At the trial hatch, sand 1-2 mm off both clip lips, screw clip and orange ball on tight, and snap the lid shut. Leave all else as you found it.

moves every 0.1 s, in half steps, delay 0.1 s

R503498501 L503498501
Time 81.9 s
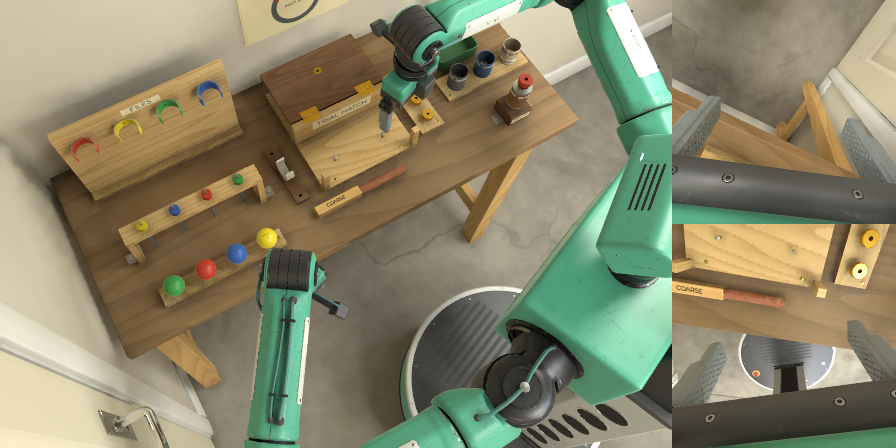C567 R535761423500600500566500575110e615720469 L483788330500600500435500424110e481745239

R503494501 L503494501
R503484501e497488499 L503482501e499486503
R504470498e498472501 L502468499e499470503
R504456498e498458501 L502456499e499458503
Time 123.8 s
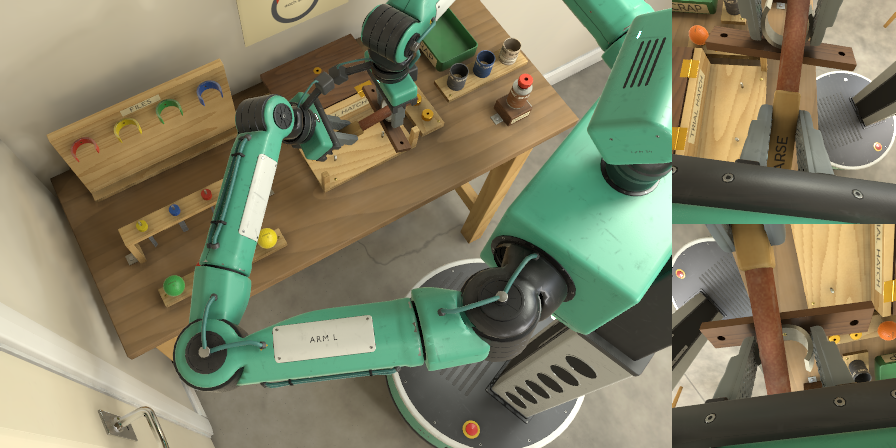C567 R527749414508600499458504591047e585697484 L505752403564571531539505408021e460724295

L582472522
L577474521
L524494499
L468516474
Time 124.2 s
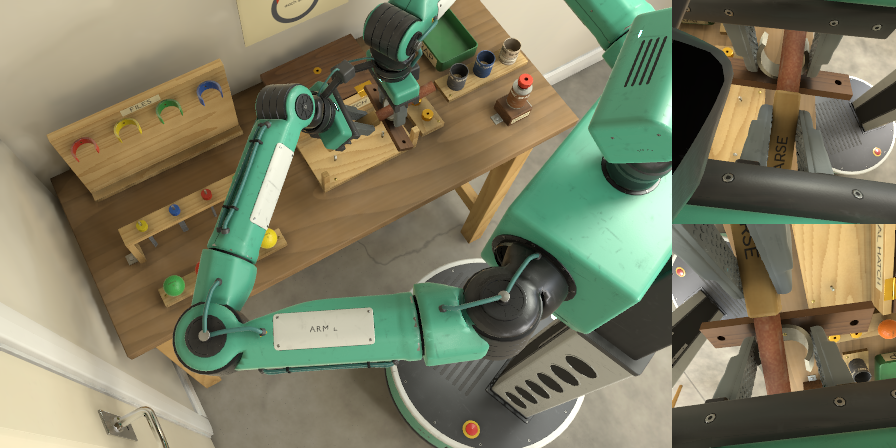C567 R528749414508600499458504591047e586697484 L517748408562572531540505408021e459722302

L434528460
L436524464
L491504487e500496500
L550484510
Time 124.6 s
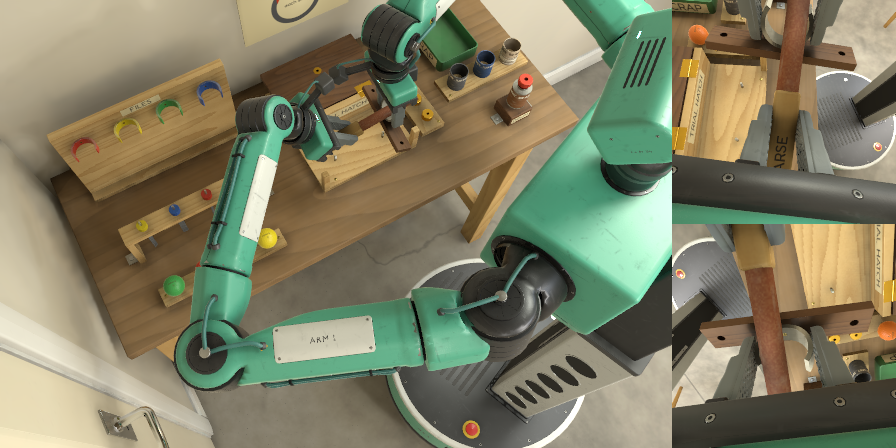C567 R527749414507600499458504591047e585697484 L506752403564571531539505408021e460725295

L583472524
L577474521
L524494499
L468516474
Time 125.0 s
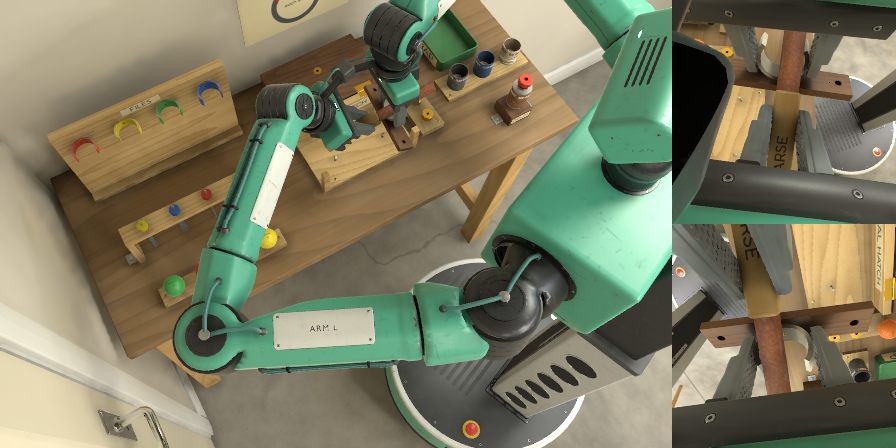C567 R528749414508600499458504591047e586697484 L517748408562572531539505408021e459722302

L434528460
L436524464
L490506485
L549484510
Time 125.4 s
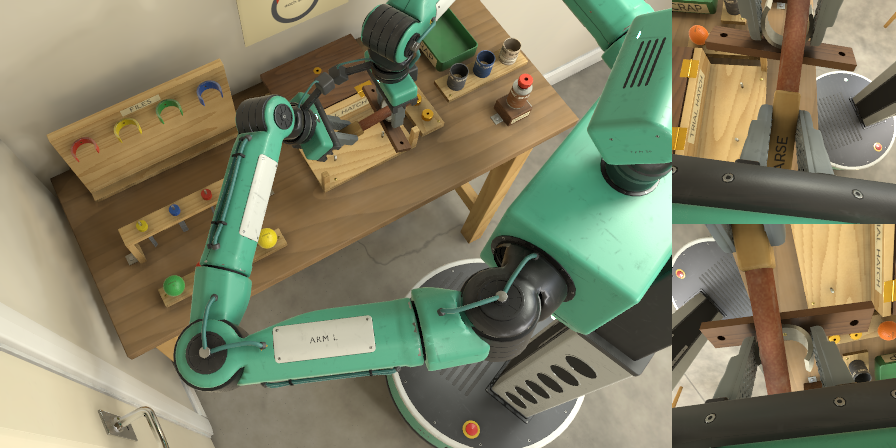C567 R527749414507600499458504591047e585697484 L506752403564571531539505408021e460724295

L583472524e494484557
L577474521
L526492498
L468514474
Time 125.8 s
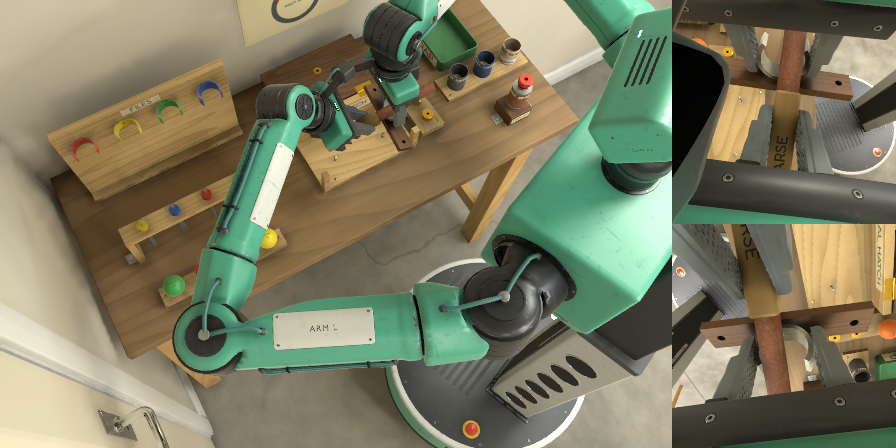C567 R528749414508600499458504591047e586697484 L517748408562572531540505408021e459721302

L434526460
L436526464
L491506487
L548484509
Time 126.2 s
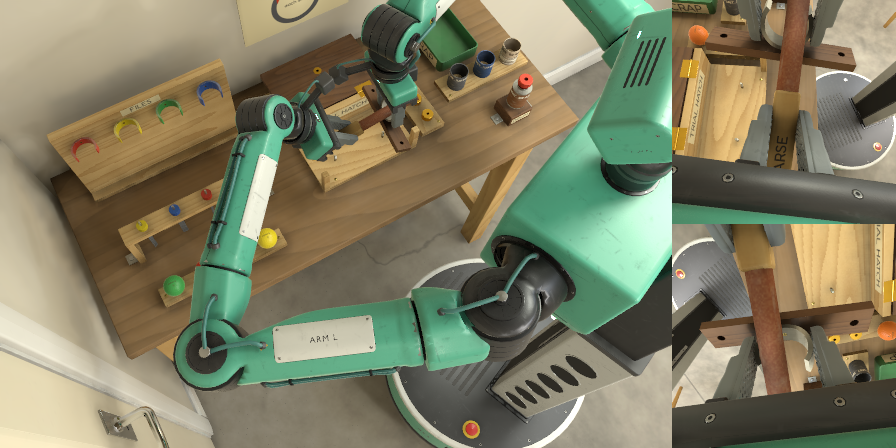C567 R527749414507600499458504591047e585697484 L506752403564571531539505408021e460724295

L582472522
L579474521e495484555
L526494498e499496514
L468514474
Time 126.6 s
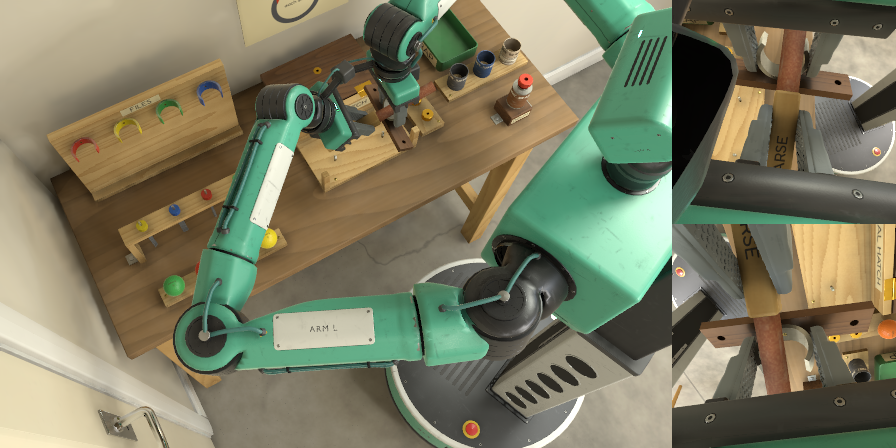C567 R528749414508600499458504591047e586697484 L517748408563572531539505408021e459722302

L432526461
L434526465
L491506487
L550484510
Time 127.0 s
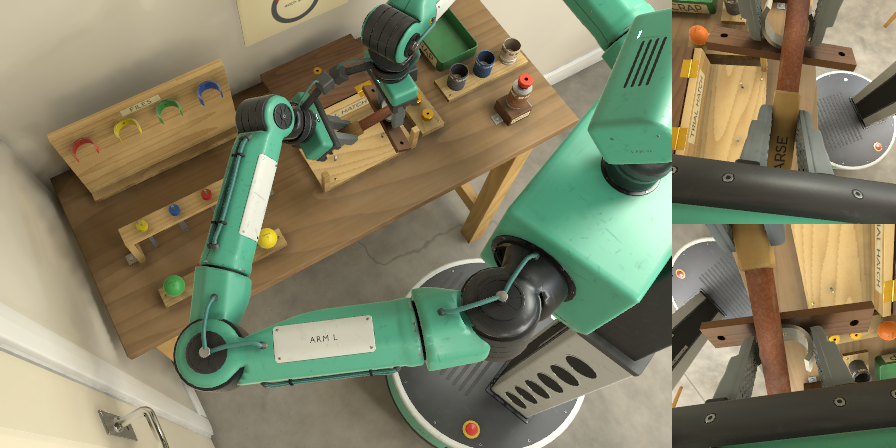C567 R527749414507600499458504591047e585697484 L506752403564571531539505408021e460724295

L582472522
L577474521
L524494499
L468514474e502506478
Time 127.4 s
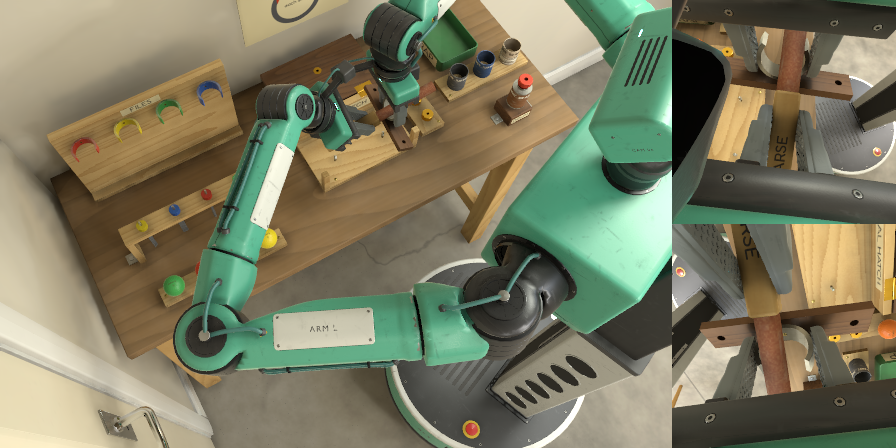C567 R528749414508600499458504591047e586697484 L517748408562572531539505408021e459722302

L434526460
L436524464
L491506487
L549486510
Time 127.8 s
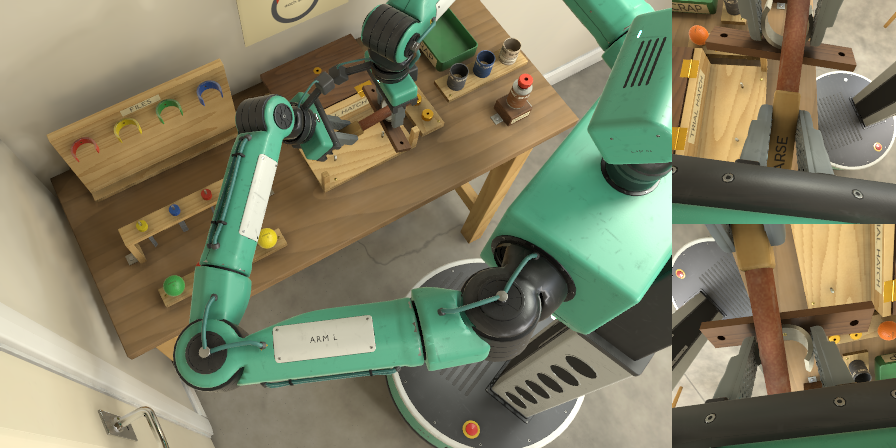C567 R527749414507600499458504591047e585697484 L506752403564571531539505408021e460724295

L582472522
L579474521
L526494498
L468514474
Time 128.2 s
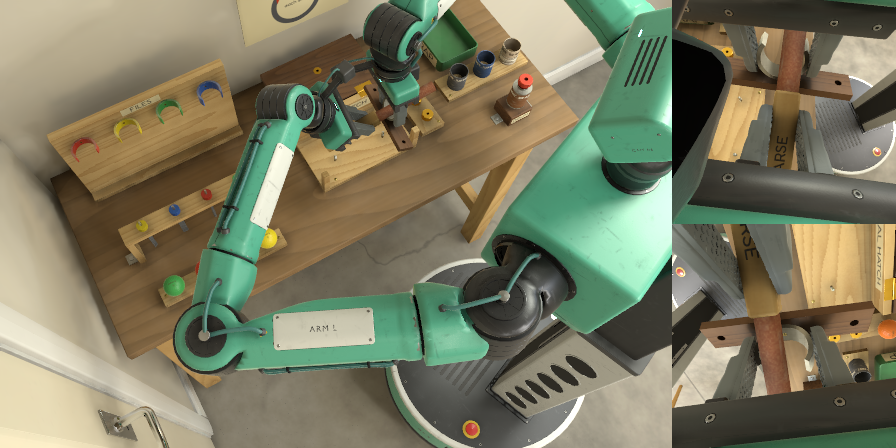C567 R528749414508600499458504591047e586697484 L517748408562572531540505408021e459722302

L432526461e504512461
L434524465e504506464
L491506487
L549486508
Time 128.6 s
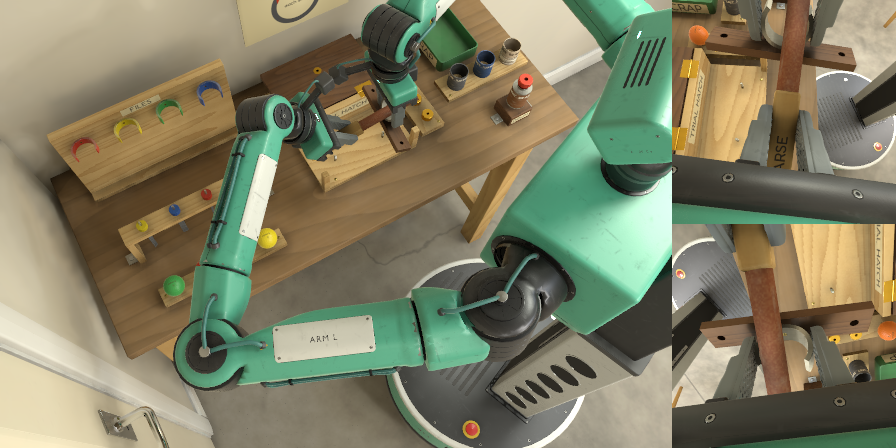C567 R527749414507600499458504591047e585697484 L506752403564571531539505408021e460724295

L582472522
L577474521
L526494498
L468514474
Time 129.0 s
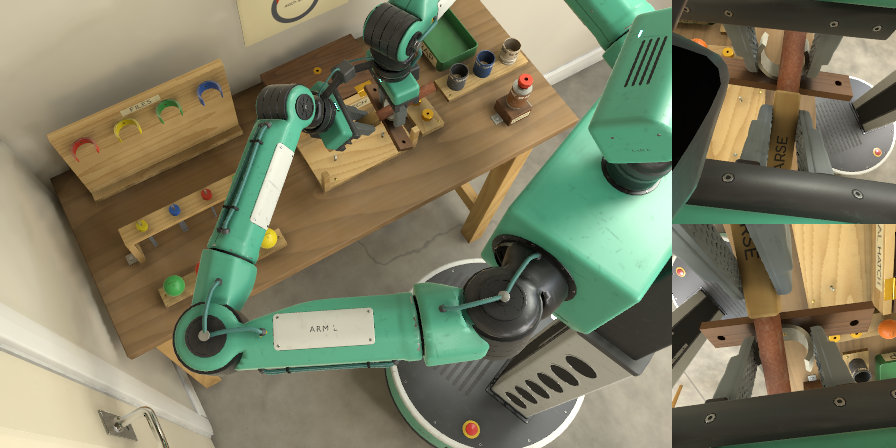C567 R528749414508600499458504591047e586697484 L517748408562572531540505408021e459722302

L434528460
L437524466
L491506487
L549484510e495490530
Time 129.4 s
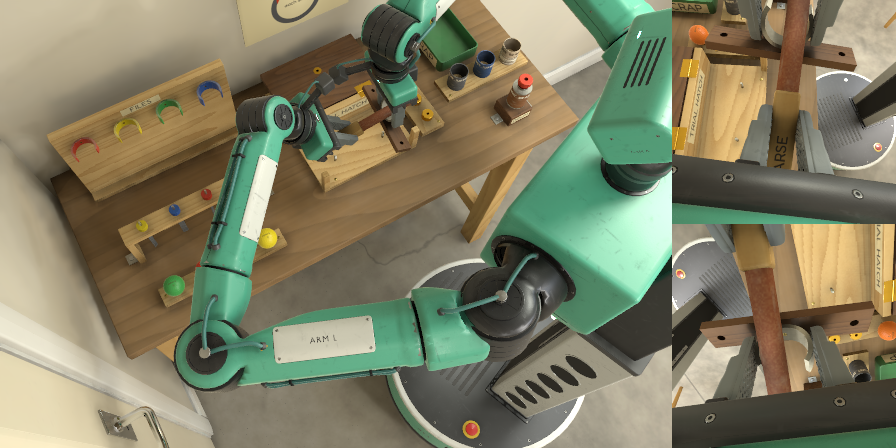C567 R527749414507600499458504591047e585697484 L506752403564571531539505408021e460725295

L582472522
L577474521
L526494498
L467514477
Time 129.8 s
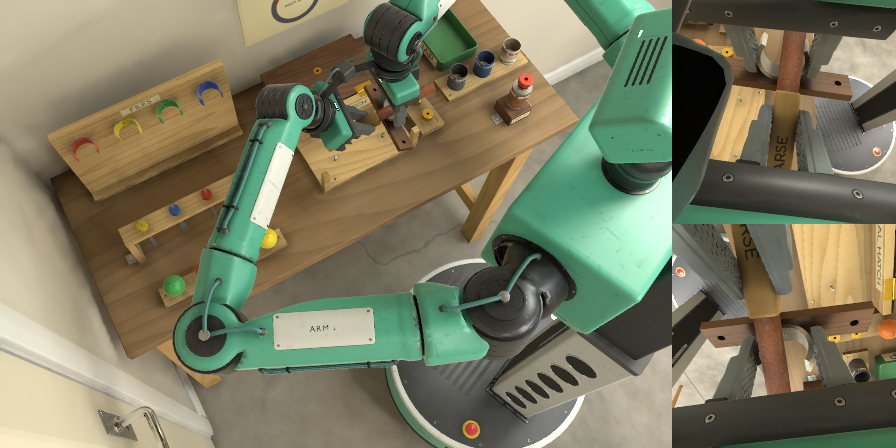C567 R528749414508600499458504591047e585697484 L518747408562572531539505408021e459722302

L424526477
L417526492
L447516503
L482504505
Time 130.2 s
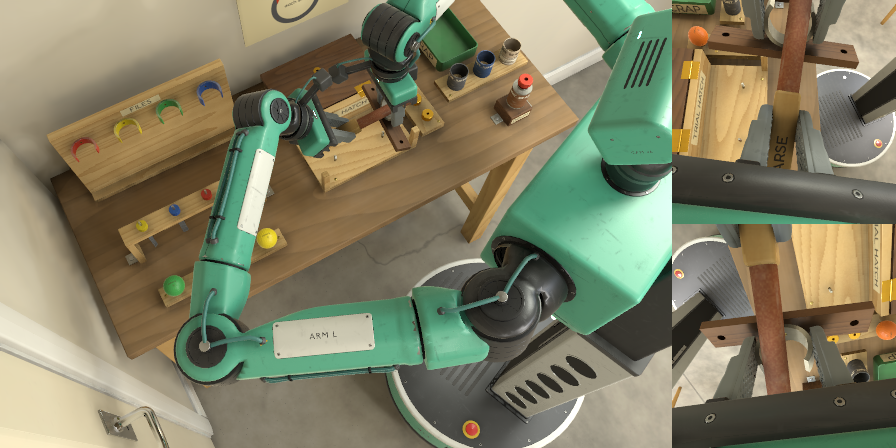C567 R527749414507600500458503591047e586697484 L503752405565571528536505407021e460725299

hold
hold
hold
hold
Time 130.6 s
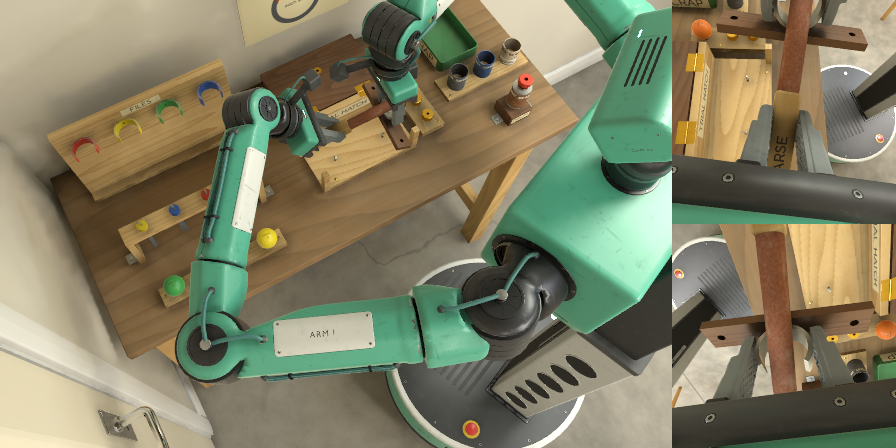C567 R527749415507600499458504591047e586697484 L502753406564571528536505407021e460725299

L540488495
L579478492e498486510
L592470503499500503500
L581474512
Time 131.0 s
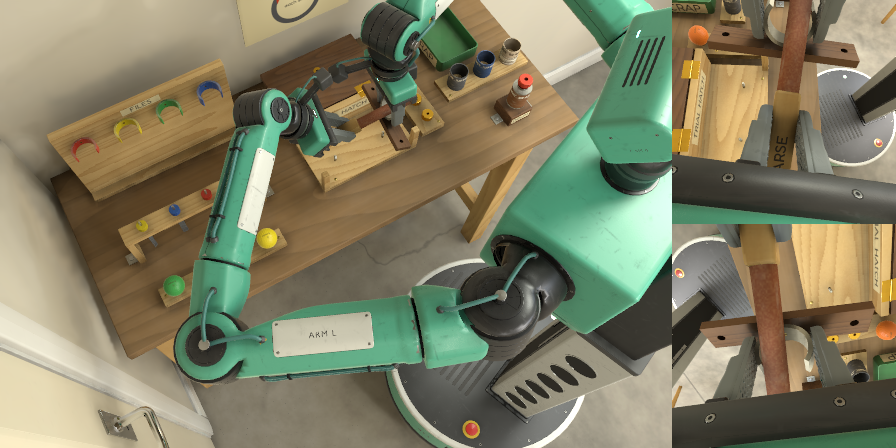C567 R527749414508600499458504591047e586697484 L509751406563571530538505408021e459724299

L526494498
L467516477
L432526461
L436524464
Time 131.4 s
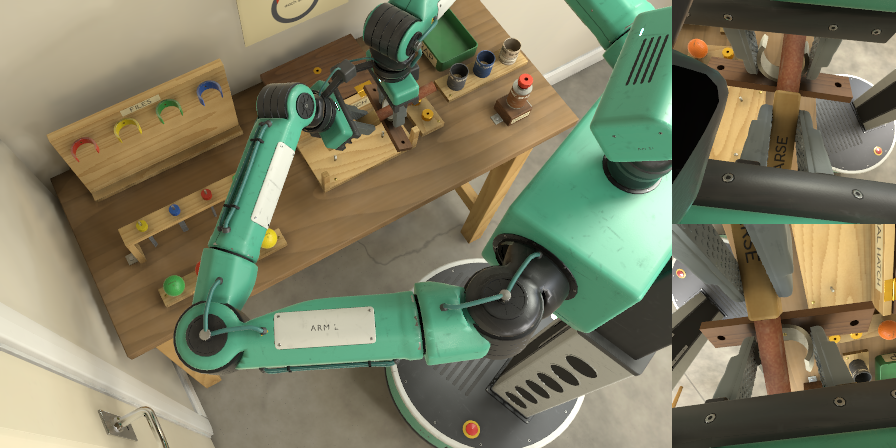C567 R527749414507600499458504591047e585697484 L514749407562572531539505408021e459723300

L493506486
L550486510
L583472524e493486551
L577474521e495488550
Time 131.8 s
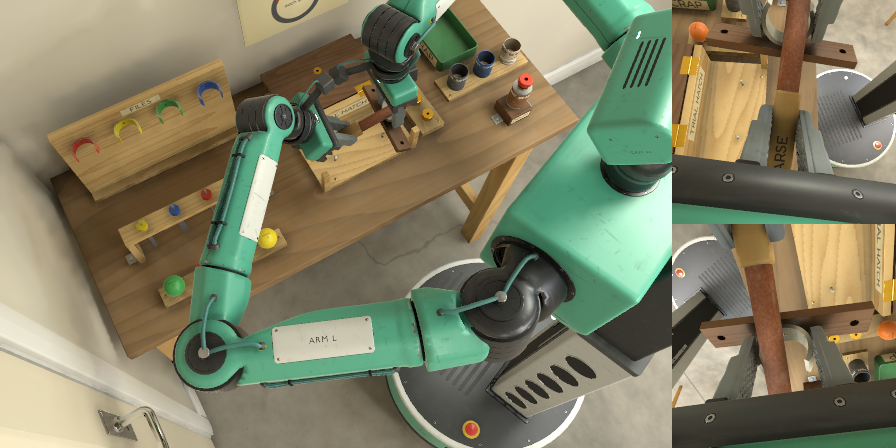C567 R527749414508600499458504591047e586697484 L509751404562572531540505408021e459724297

L526494498e499498519
L468514474
L434526460
L436524464
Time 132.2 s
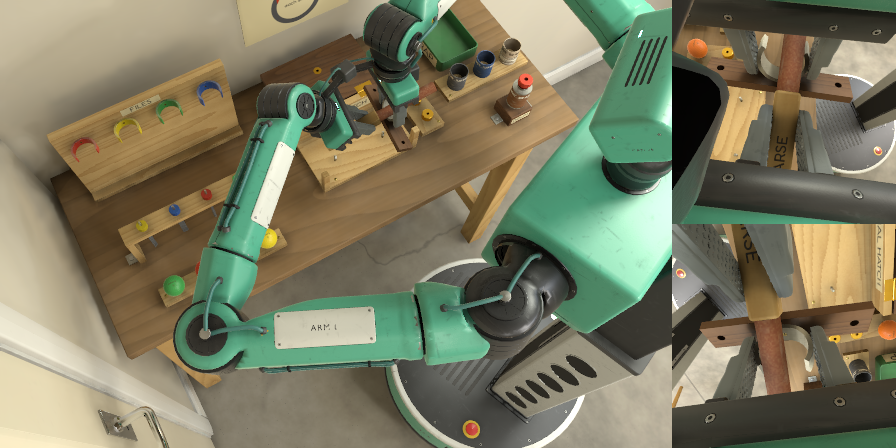C567 R528749414507600499458504591047e585697484 L514749407562572531539505408021e459722300

L490506485
L549486508
L583474524
L577476522
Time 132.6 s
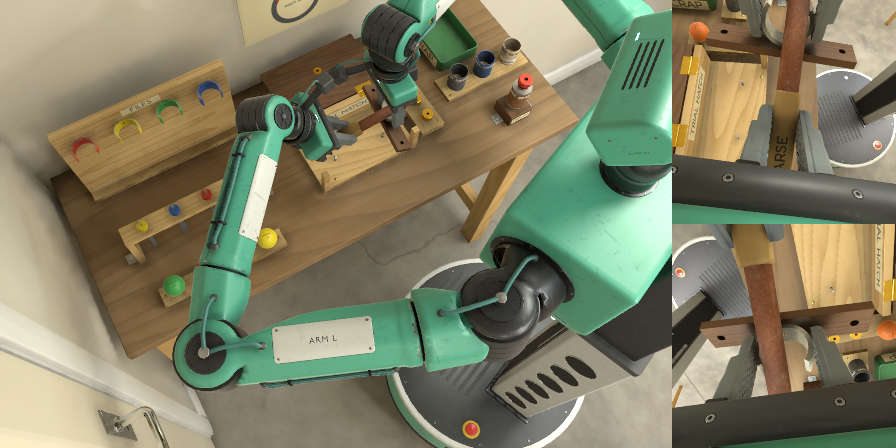C567 R528749414508600499458504591047e586697484 L511750405562572531540505409021e459723300

L526494498
L468514474e502508474
L433526459e505514459
L436524464e505512466
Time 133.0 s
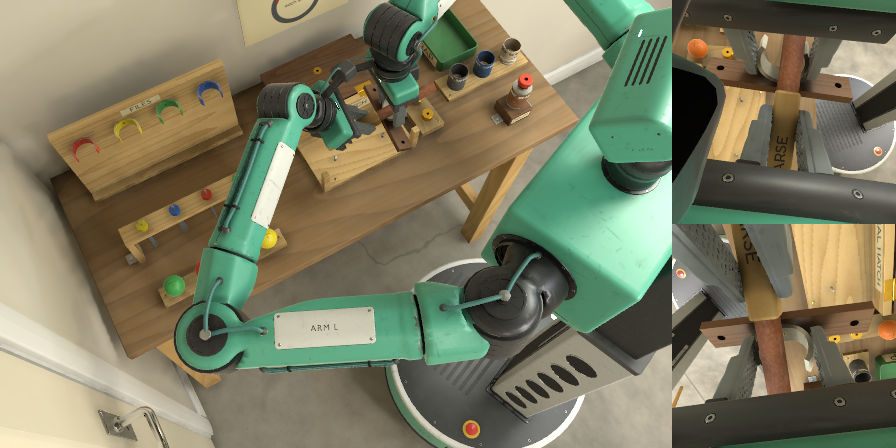C567 R527749414507600499458504591047e585697484 L514749407562572531539505408021e459723300

L491506487e500504496
L550486510e495492530
L583474524
L578476520500510500500
